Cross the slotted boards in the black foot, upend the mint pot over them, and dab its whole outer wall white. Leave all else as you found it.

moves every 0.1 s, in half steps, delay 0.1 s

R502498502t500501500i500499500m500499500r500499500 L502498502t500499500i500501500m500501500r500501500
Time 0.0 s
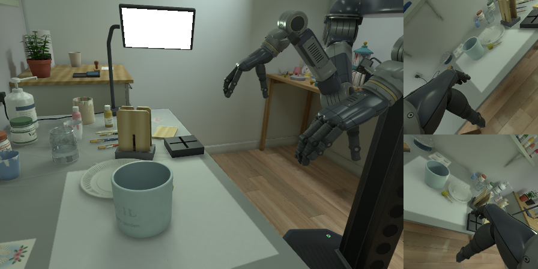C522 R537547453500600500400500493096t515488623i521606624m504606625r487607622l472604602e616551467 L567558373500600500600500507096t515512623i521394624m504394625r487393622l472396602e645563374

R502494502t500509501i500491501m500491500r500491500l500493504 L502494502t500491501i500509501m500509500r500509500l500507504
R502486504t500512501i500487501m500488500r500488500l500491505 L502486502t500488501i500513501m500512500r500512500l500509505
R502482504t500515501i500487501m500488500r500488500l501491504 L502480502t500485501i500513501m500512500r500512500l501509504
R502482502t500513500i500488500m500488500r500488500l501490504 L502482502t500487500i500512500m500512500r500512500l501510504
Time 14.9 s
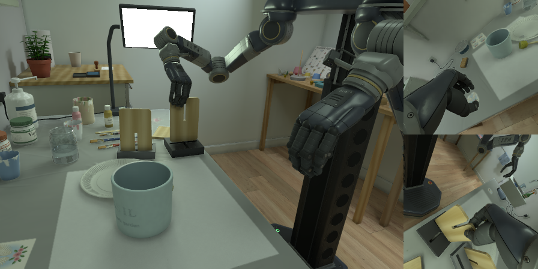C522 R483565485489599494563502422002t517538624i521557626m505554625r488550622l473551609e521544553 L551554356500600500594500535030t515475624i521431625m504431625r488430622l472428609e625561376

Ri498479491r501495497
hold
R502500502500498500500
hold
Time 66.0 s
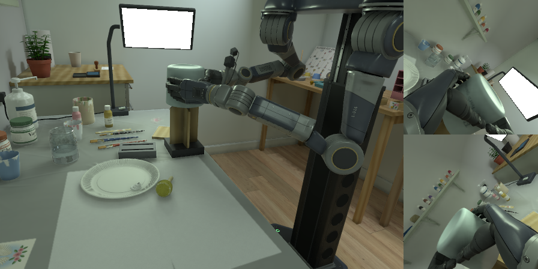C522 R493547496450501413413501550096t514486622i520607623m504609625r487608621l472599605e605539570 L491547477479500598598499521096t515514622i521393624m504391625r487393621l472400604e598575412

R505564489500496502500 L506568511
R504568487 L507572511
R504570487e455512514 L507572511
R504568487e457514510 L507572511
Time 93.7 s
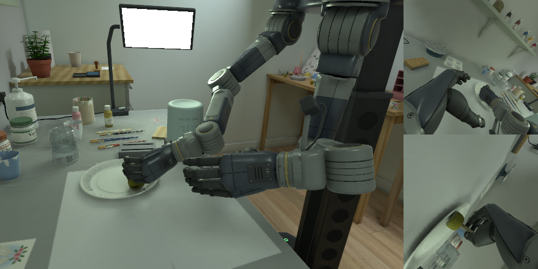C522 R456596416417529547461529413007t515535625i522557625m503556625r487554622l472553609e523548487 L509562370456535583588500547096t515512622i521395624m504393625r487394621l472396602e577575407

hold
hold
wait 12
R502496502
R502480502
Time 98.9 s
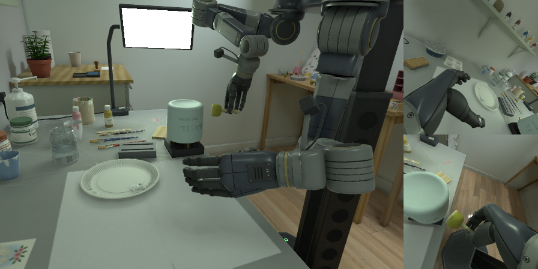C522 R528569483485596475494525597006t516535624i521558625m504556626r487553621l472553609e502488528 L509562370456535583588500547096t515512622i521395624m504393625r487394621l472396602e577575407

hold
hold
R502500500
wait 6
Rt499520493r501498499
hold
hold
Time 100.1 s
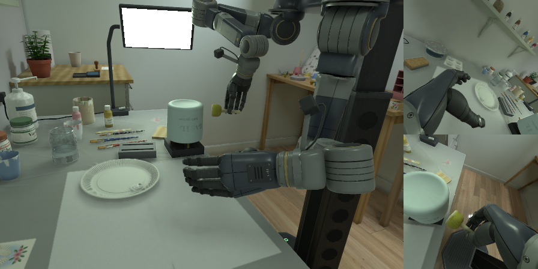C522 R528569483485596475494525597006t515535624i521558625m504556626r488554621l472553609e502488527 L509562370456535583588500547096t515512622i521395624m504393625r487394621l472396602e577575407

hold
hold
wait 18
R478498505500502500500
R459496509
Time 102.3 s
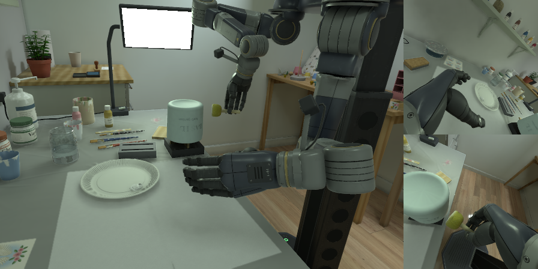C522 R526569483485596475494525597006t515535625i521558625m504556626r488554621l472553609e503488529 L509562370456535583588500547096t515512622i521395624m504393625r487394621l472396602e577575407

R457496510500502500500
R467498506
R480500505
R488500504
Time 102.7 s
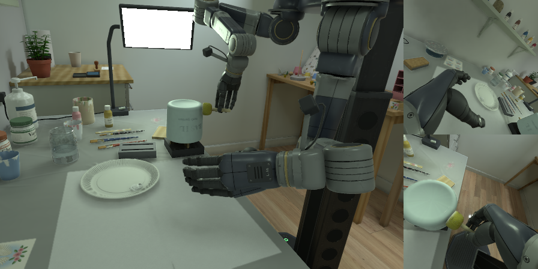C522 R519568484485596475495525597006t515535625i521557625m504556626r488554621l472553609e504486534 L509562370456535583588500547096t515512622i521395624m504393625r487394621l472396602e577575407

Rt501520492i499488495m500496498r500498499
hold
R508498499e499494494
R516502498
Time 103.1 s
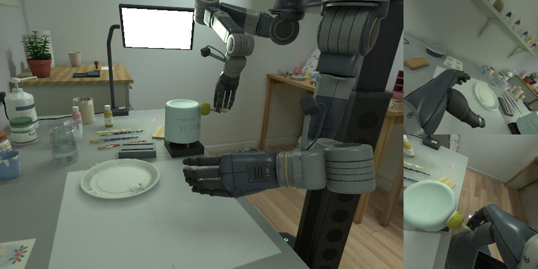C522 R518568484484596475495525597006t515536624i520558625m504556625r487554621l472553609e505486535 L509562370456535583588500547096t515512622i521395624m504393625r487394621l472396602e577575407

R514526500
R506544501
R492532503
R482510504
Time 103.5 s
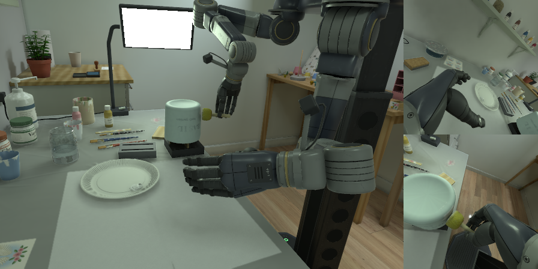C522 R519575484485596475495524597006t515536624i520558625m504556625r487554621l472553609e503489533 L509562370456535583588500547096t515512622i521395624m504393625r487394621l472396602e577575407

R496498502
R516502500
R518524498
R508544499
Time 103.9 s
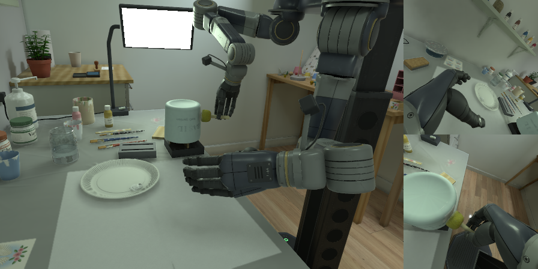C522 R520577484484596475495524597006t515536624i520558625m504556625r487554621l472553609e503492532 L509562370456535583588500547096t515512622i521395624m504393625r487394621l472396602e577575407

R492532501e497514494
R482510504e502494504
R496498502
R516502500
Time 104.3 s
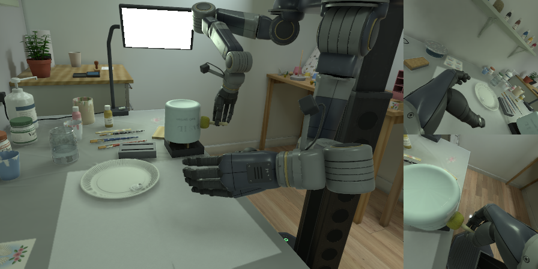C522 R518581484484596475495524597006t515536624i520558625m504556625r487554621l472553609e503493531 L509562370456535583588500547096t515512622i521395624m504393625r487394621l472396602e577575407

R518524500
R508544501
R490532501
R482510502
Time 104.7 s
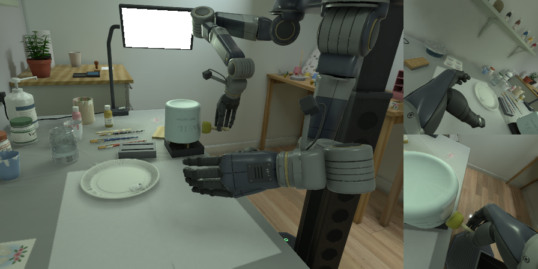C522 R520587484484596475495524597006t515536624i520558625m504556625r487554621l472553609e502497529 L509562370456535583588500547096t515512622i521395624m504393625r487394621l472396602e577575407

R498498502
R516502500
R518526500
R508544501
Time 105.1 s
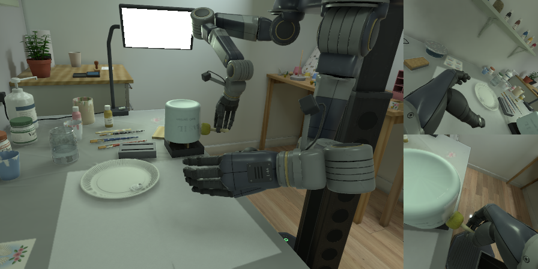C522 R520590484484596475495524597006t515536624i520558625m504556625r487554621l472553609e502500529 L509562370456535583588500547096t515512622i521395624m504393625r487394621l472396602e577575407

R492532503
R482508504
R486498504
hold
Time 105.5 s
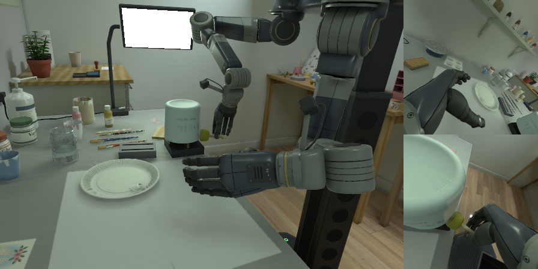C522 R518594485485596475495525597006t515536624i520558625m504556625r487554621l472553609e502502529 L509562370456535583588500547096t515512622i521395624m504393625r487394621l472396602e577575407

hold
hold
R504500499
R522500497
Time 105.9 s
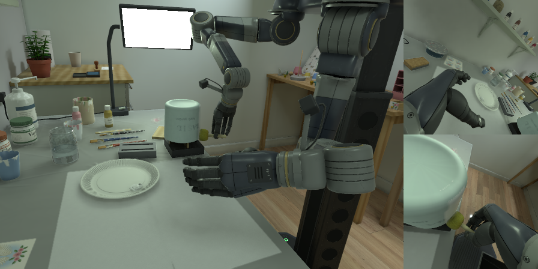C522 R518594485484596475495525597006t515536624i520558625m504556625r487554621l472553609e502502529 L509562370456535583588500547096t515512622i521395624m504393625r487394621l472396602e577575407

R539498493498502500500
R541494476490518503500
R531490460481534507500
R517486447473544508500e501520494
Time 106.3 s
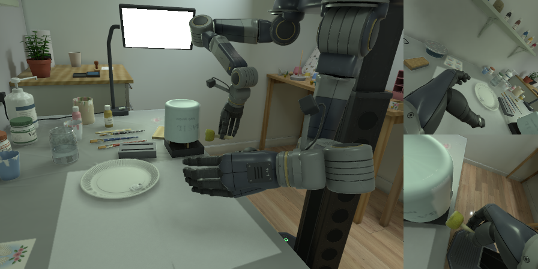C522 R524593481480594472503529596006t515536624i520558625m504556625r487554621l472553609e501505526 L509562370456535583588500547096t515512622i521395624m504393625r487394621l472396602e577575407

R502484439471548510500e501522494
R493484434469548510500e503526492
R489486435469548512500
R486486437467548512500
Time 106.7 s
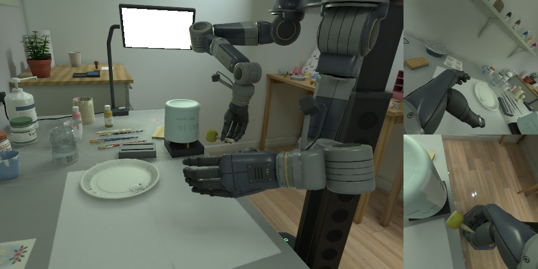C522 R523590467462585463532550580006t515536624i520558625m504556625r487554621l472553609e501510524 L509562370456535583588500547096t515512622i521395624m504393625r487394621l472396602e577575407

R480488438468548514500t502519493
R476490439468548514500
R474490439468546514500
R470490439466546517500
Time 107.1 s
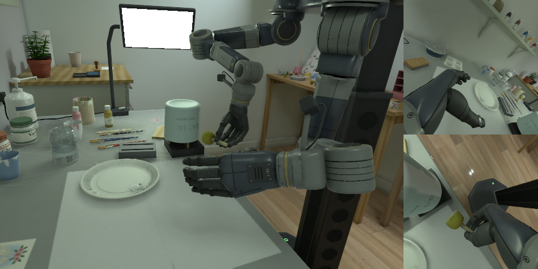C522 R517586451437568463551572546006t515536624i520558625m504556625r487554621l472553609e502518520 L509562370456535583588500547096t515512622i521395624m504393625r487394621l472396602e577575407

R466492442466546517500
R463494444466544517500
R461494447464544517500
R457496447464544517500
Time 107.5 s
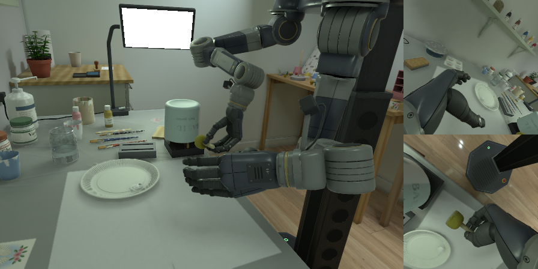C522 R509585440420553471552585513006t515536624i520558625m504556625r487554621l472553609e504523516 L509562370456535583588500547096t515512622i521395624m504393625r487394621l472396602e577575407

R453496450464542517500
R450498454462542517500
R448500456462542517500
R444502459462542517500e513526474
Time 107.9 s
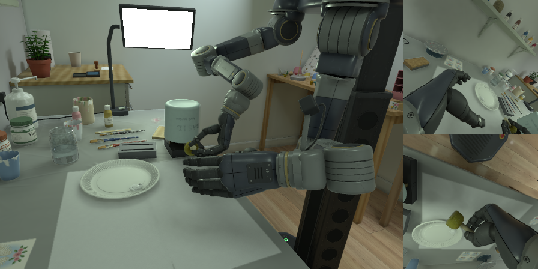C522 R496584428407535490536588468006t515536624i520558625m504556625r487554621l472553609e507532509 L509562370456535583588500547096t515512622i521395624m504393625r487394621l472396602e577575407

R442502461462540517500
R439504466462540515500
R438504470460540515500
R436506472460540515500
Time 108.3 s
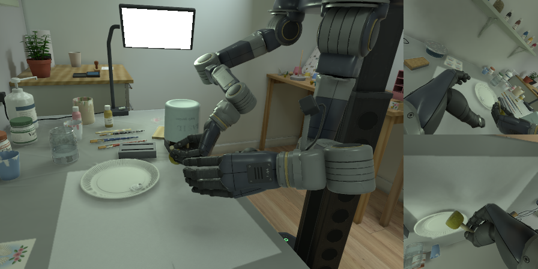C522 R482584421404524512511576436006t515536624i520558625m504556625r487554621l472553609e511538503 L509562370456535583588500547096t515512622i521395624m504393625r487394621l472396602e577576407

R434506476460538515500
R433508481457538514500
R433510484457538512500e517510463
R432510487457538512500e515504460
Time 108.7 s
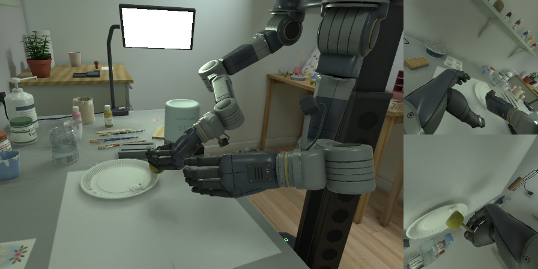C522 R468586417408522533482553417006t515536624i520558625m504556625r487554621l472553609e515542496 L509562370456535583588500547096t515512622i521395624m504393625r487394621l472396602e577575407

R436512490457536512500e517504459
R451522496467528508500
R468530500476518505500
R484534502486510504500
